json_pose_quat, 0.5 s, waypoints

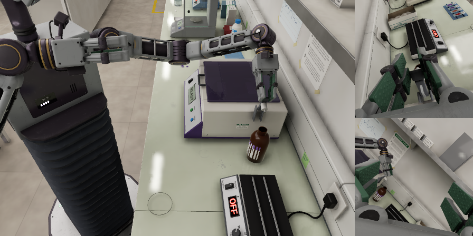R 450 92 574, 43 90 -7, 84 -37 41, 112. L 615 544 283, 57 -57 -59, -71 -71 0, 24. Camera 935 -202 857, -54 51 -67, 69 72 -1
{"right": {"position": [0.450, 0.092, 0.574], "rotation": [0.234, -0.525, -0.510, -0.640], "gripper": 0.112}, "left": {"position": [0.615, 0.544, 0.283], "rotation": [0.175, 0.823, -0.342, 0.418], "gripper": 0.024}}

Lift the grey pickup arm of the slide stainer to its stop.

{"right": {"position": [0.450, 0.093, 0.573]}, "left": {"position": [0.599, 0.562, 0.283], "rotation": [0.179, 0.822, -0.336, 0.424], "gripper": 0.021}}
